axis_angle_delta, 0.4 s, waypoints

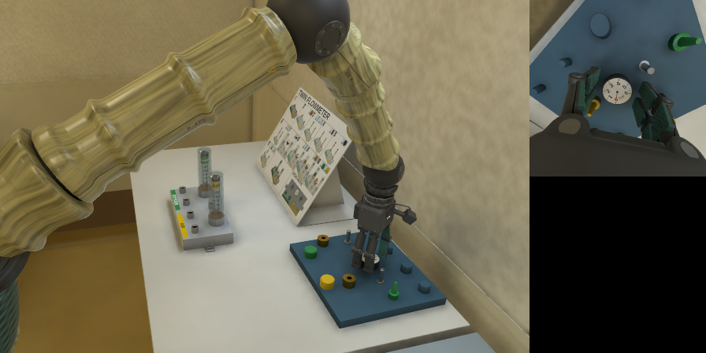R 816 -434 54, 0 0 -100, -100 -4 0, 66. Base. Camera -102 -822 743, 71 54 -45, 62 -78 3

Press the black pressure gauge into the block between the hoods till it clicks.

position: 0.0 0.0 -0.7; rotation: -0.07 -0.98 -0.20 0.2
